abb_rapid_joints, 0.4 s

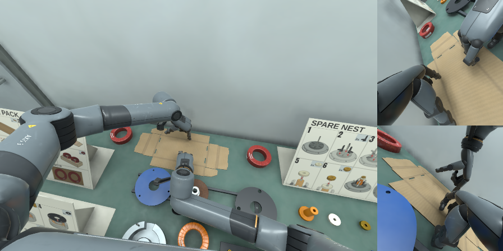R joints 16 14 -74 88 -27 -70 86, 437 66 9, 14 0 -99, 99 2 14, 22, tips 17 20 107, 26 73 109, 6 44 75, -13 40 67. L joints 57 40 -79 80 80 -47 -39, 587 103 47, 9 28 -96, -8 96 27, 70, tips 17 13 122, 29 -104 124, 6 -44 75, -13 -40 67. Torso joints 820. Base. Head 6 52. Camera 125 8 718, 61 6 -79, 10 -99 0
T_ROB_R: MoveAbsJ [16.2,14.2,-73.6,87.6,-26.8,-70.0,86.1], vmax, fine, tool0;
T_ROB_R: g_MoveTo 21.9;
T_ROB_R: Set_thumb [17.5,20.1,107.4];
T_ROB_R: Set_index [26.4,73.0,109.1];
T_ROB_R: Set_middle [5.6,44.0,74.6];
T_ROB_R: Set_ring [-13.1,40.1,66.8];
T_ROB_L: MoveAbsJ [56.9,40.3,-79.0,80.3,79.7,-47.4,-39.5], vmax, fine, tool0;
T_ROB_L: g_MoveTo 70.0;
T_ROB_L: Set_thumb [17.5,12.7,122.0];
T_ROB_L: Set_index [28.9,-104.1,124.1];
T_ROB_L: Set_middle [5.6,-43.5,74.9];
T_ROB_L: Set_ring [-13.1,-39.9,66.8];
Set_torso [819.8];
Set_base [0.0,0.0,0.0];
Set_head [5.9,52.1];

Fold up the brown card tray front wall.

T_ROB_R: MoveAbsJ [16.5,13.6,-73.8,84.8,-27.4,-68.2,87.5], vmax, fine, tool0;
T_ROB_R: Set_thumb [17.6,19.9,107.4];
T_ROB_R: Set_index [26.1,73.2,108.6];
T_ROB_R: Set_middle [5.6,44.0,74.7];
T_ROB_R: Set_ring [-13.1,40.0,66.9];
T_ROB_L: MoveAbsJ [57.5,32.7,-79.7,66.5,83.4,-44.8,-48.5], vmax, fine, tool0;
T_ROB_L: g_MoveTo 70.6;
T_ROB_L: Set_thumb [17.9,13.1,121.4];
T_ROB_L: Set_index [28.9,-105.2,124.0];
T_ROB_L: Set_middle [5.6,-43.5,74.8];
T_ROB_L: Set_ring [-13.0,-39.9,66.7];
Set_base [-0.1,0.0,0.0];
Set_head [5.8,51.9];
